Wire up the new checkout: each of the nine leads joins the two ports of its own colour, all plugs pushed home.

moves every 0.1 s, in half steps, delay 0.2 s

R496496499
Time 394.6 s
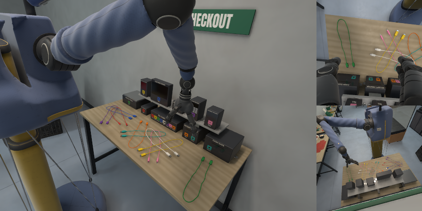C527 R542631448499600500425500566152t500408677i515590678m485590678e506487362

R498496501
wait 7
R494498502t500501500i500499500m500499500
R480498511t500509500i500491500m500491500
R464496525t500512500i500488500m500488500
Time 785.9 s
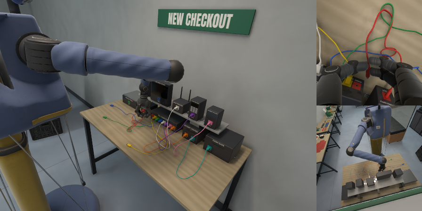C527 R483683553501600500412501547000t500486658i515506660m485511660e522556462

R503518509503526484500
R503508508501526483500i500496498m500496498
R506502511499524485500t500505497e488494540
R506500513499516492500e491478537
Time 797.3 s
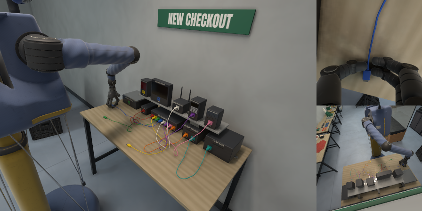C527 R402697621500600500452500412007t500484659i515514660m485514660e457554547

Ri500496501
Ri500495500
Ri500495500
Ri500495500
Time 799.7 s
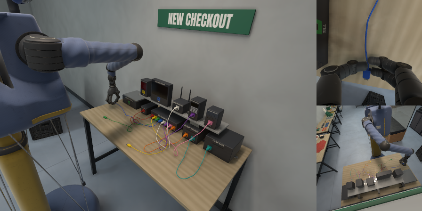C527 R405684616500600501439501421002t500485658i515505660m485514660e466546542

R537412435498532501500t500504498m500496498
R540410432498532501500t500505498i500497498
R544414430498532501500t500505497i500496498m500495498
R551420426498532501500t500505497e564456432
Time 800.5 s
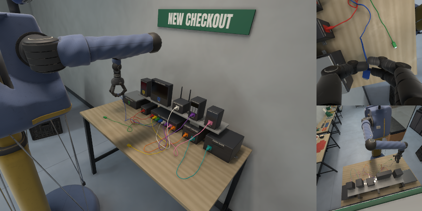C527 R425649586500600501409500459001t500486658i515504660m485514660e497525514

R565442417497532499500
R566446419498532501500e552472403
R571450421498532501500e551472394
R578462425496532501500e547482394
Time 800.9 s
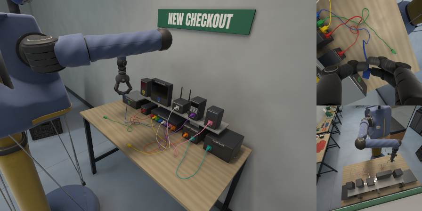C527 R440638568500600502402500482001t500486658i515504660m485514660e510519492

R589476432496532501500e539484396
R597498449497532499500e525454411
R604520463499532498500t500504498e513448430
R606532477500532500500m500496498e515486438
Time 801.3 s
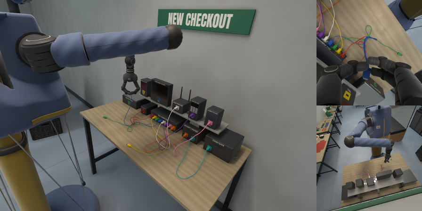C527 R460633554500600501400500507001t500486658i515504660m485514660e518512470

R606540483500532500500e519522443
R595540489500532500500t500505498m500495498e517534456
R585534495499532498500
R568524507501530491500
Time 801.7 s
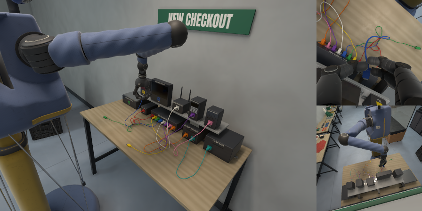C527 R483642551499600500405499531001t500486659i515504660m485514660e522512459

R547516520501528485500t500505497i500496498
R527508523502528480500
R513502519502528480500
R506498513500528481500e488494540
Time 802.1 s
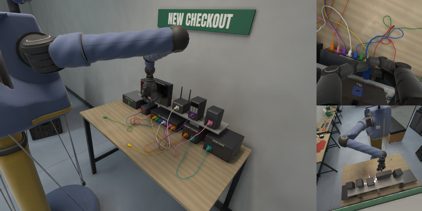C527 R495646553507600500414506551000t500486659i515504660m485514661e522516461

R503498509499524484500
R503496509499514490500
R503496508
R503498503t500503498i500498499m500496498
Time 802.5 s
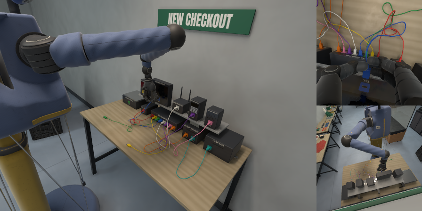C527 R497646556518598498425515565000t500486659i515504660m485514661e519514468

R500498500t500503499
hold
hold
hold
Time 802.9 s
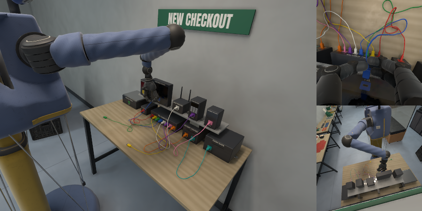C527 R498647556518598498425515565001t500486659i515504660m485514661e519514469

hold
R494496502
hold
hold
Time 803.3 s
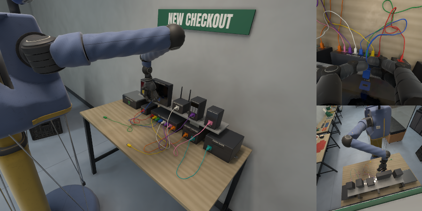C527 R498646557518598498425515565001t500486659i515504660m485514661e519514469

hold
R503490509494500496500
R510484518489498493500e477474552
R511490520492496494500e476466548
R509498514497498497500e485476526
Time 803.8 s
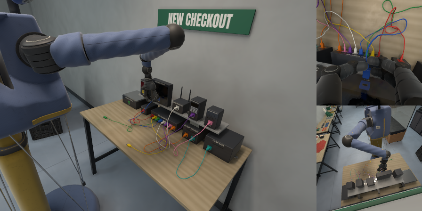C527 R499645558520598495425518564001t500486659i515504660m485514661e517512475

R508504504
R508504504
R504500505
hold
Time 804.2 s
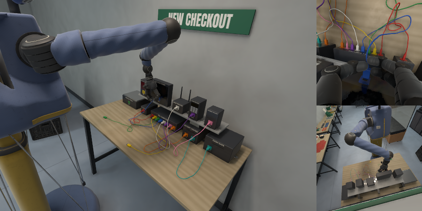C527 R501646560522597493425521563001t500486659i515504660m485514661e515509478

hold
R496496501
hold
hold
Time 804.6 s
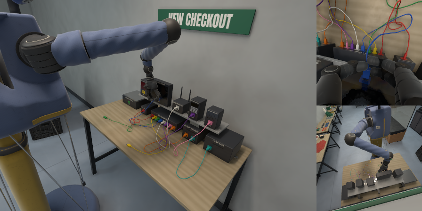C527 R502646561522597493425521563001t500486659i515504660m485514661e514509478

hold
hold
R499496504t500505497i500497498m500495498
R502496506t500506496i500496497m500494497
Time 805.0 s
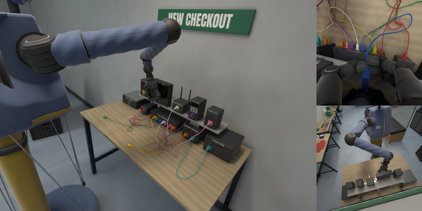C527 R502646561522597493425521563001t500486659i515504660m485514661e514509478

R504496507t500507496i500495497m500493497
R507496508t500508496i500494497
R508496510t500509495i500493496m500491495
R508496512t500510495m500490495
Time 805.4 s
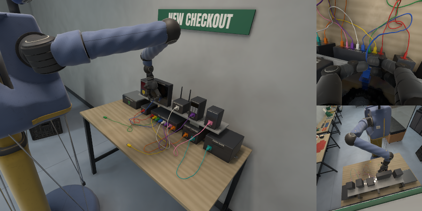C527 R503646562522597493425521563000t500486658i515503660m485514661e514509479

Rt500511494i500492495m500489494
R508498510t500512493i500491494m500488494
hold
hold
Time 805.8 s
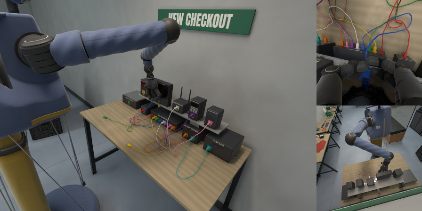C527 R503646562522597493425521563000t500487658i515503660m485514661e514509479

R507498508
hold
hold
R507496508t500514491i500489493m500486492
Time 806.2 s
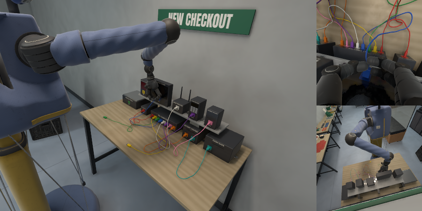C527 R503646563522597493425521563000t500487658i515503660m485514661e514509479

R510496511t500519487i500485490m500482489
R511496513m500481489
hold
Rt500520486i500485489
hold
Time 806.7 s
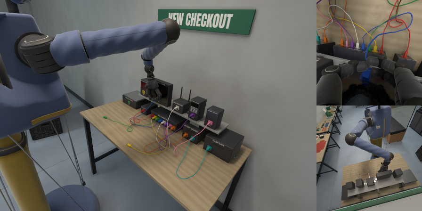C527 R504646563522597493425521562000t500487658i515502660m485514661e514510479

hold
hold
R504494511t500519487i500485490
R501494508t500511492i500495494m500489492
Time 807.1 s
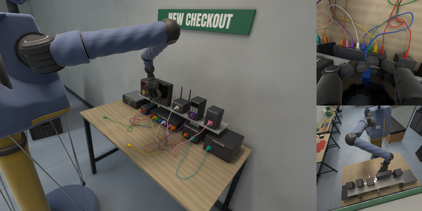C527 R504646562522597493425521563000t500487658i515502660m485514661e514510479

R496494506t500495499i500514499m500504497
R493492504t500483501i500520500m500515499
R492490503t500479502i500528501m500517499
R492486501t500480502m500514501
R490480495t500490501i500511501m500506500
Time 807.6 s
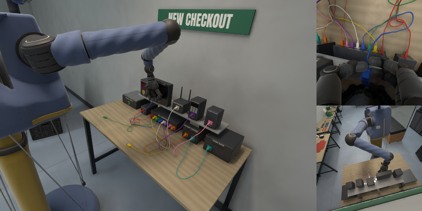C527 R504646563522597493425521563018t500478658i515516659m485521659e514509479

R486474490501498502500t500499500
R475476475501488508500t500503499e510488467
R463480460501478516500e518492446
R456470445501474521500e523490423
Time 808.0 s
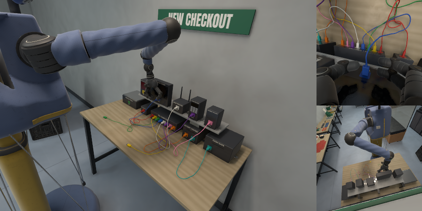C527 R502642562521598494424520561043t500465659i515531660m485531660e515506475

R454460433503472520500t500501500e524490408
R452472421503472520500e526500396
R451494411503472520500e525510392
R454518408503470514500
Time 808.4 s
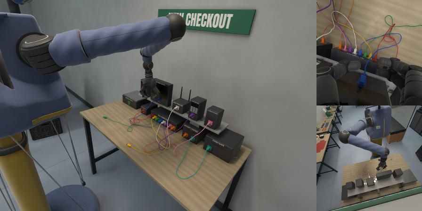C527 R492636549508600498411508545040t500468659i515531660m485531660e520504456

R456534412500466506500
R454546412498462501500
R455548416498462501500e510530454
R455550416498464501500
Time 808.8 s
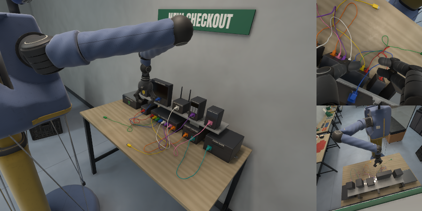C527 R483641529501600500403500522040t500468659i515531660m485531660e524509440

R457550415498464501500e514564441
R457552415500464500500e513574432
R459554415500464500500e508558441
R459556421498462501500e505548452
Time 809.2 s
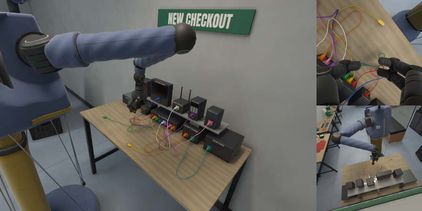C527 R474652511501600500400501494040t500468659i515531660m485531660e527520429

R459560421498462501500e503548453
R461566429500464500500e502550461
R465572438500464500500
R471576446498464501500
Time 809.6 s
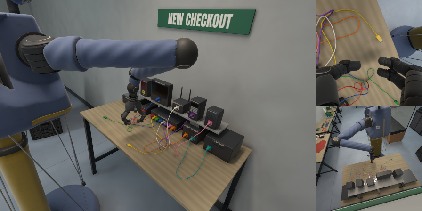C527 R466665493500600500406500467040t500468659i515531660m485531660e527529421

R477570457500464500500
R480558467500464500500e497556467
R484544476500464500500e494560462
R489530485500464500500e496550457
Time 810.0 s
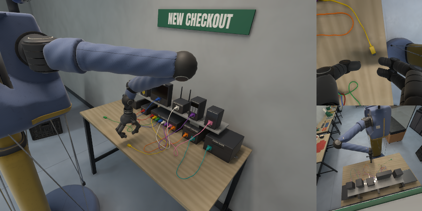C527 R461682482500600500419500442040t500468659i515531660m485531660e527542417

R492518490500464500500e494542458
R496508495502464499500
R497502499500466500500
R496498501500478500500
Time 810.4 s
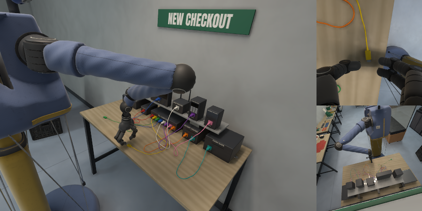C527 R459688479500600500438500422040t500468659i515531660m485531660e526551411

R496496501
hold
hold
R513506489499502498500t500504500i500496500m500496500e495512460
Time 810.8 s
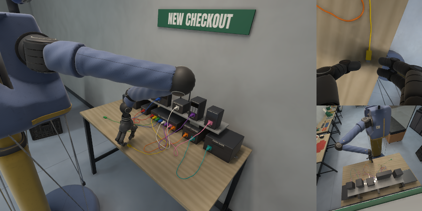C527 R459688479500600500449500414040t500468659i515531660m485531660e526551411

R531514479t500507500i500493500m500493500e489522428
R537518473500502500500t500505498i500496498m500496499e485516425
R535516473t500501500i500497500m500498500
R522516484502502499500t500501500i500495500m500496500
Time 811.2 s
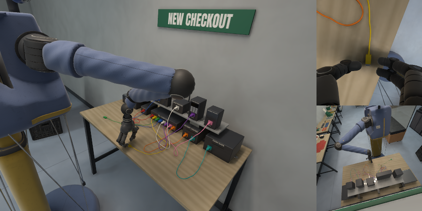C527 R463691476500600499448500415031t500473659i515527660m485526660e524554402

R507520496t500502501i500496501m500496501
R498518501t500503500i500495500m500496500
R496514501t500504500m500497500
R498508501t500501499
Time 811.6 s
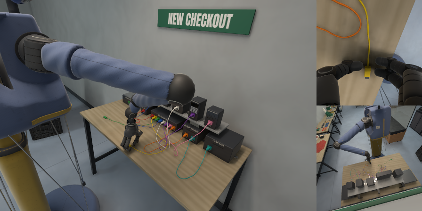C527 R468695473500600500447500415025t500474659i515522660m485523660e524556397

R498504501t500508496i500493497m500492497
Rt500511495i500491496m500490496
R498500501t500508496i500493497m500493497
Rt500496503i500505502m500504502
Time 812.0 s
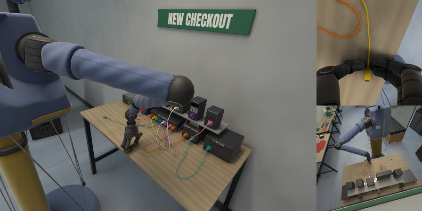C527 R468697473500600500447500415015t500480656i515517658m485518658e523556398

Rt500493505m500507504
Rt500492505m500507504
R497498499t500496502i500504502m500506503
Rt500506501i500497501m500497501
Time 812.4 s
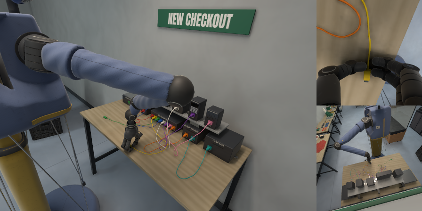C527 R468697474500600500447500415015t500480658i515518659m485517659e523556398

R497498499
R497496499t500506500
Rt500504500i500495500m500495500
Rt500503500i500495500m500495500
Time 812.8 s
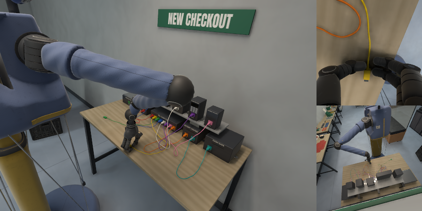C527 R468697473500600500447500415010t500484659i515517660m485516660e523556397

Rt500503500i500495500m500500501
Rt500498500i500495500m500501500
Ri500495500
Ri500495500
